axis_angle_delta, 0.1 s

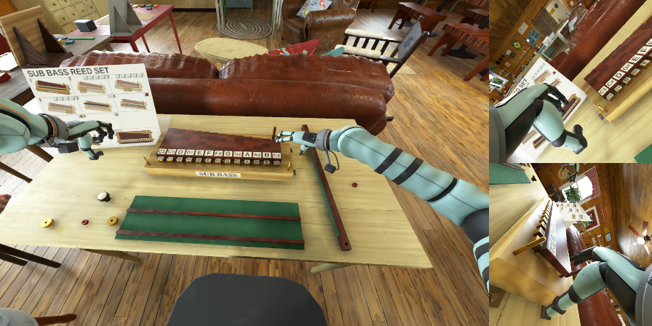R 583 -130 884, 40 24 -88, 31 87 38, 81, tips 13 -10 103, 20 89 104, 5 90 105. L 452 398 993, 8 0 -100, -100 -1 -8, 28, tips 13 -12 90, 13 -67 91, 6 -37 63. Base. Camera 156 6 1332, 61 4 -79, 6 -100 -1

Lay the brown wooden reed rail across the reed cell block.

right position: -1.0 -2.6 0.0; rotation: -0.42 0.81 0.40 10.1; thumb: 0.0 0.0 0.0; index: 0.0 0.0 0.0; middle: 0.0 0.0 0.0
left position: 0.0 0.0 0.0; rotation: 0.25 0.97 0.08 0.1; gripper: 2.8; thumb: 0.0 0.0 0.0; index: 0.0 0.0 0.0; middle: 0.0 0.0 -0.1
base: 0.0 0.0 0.0
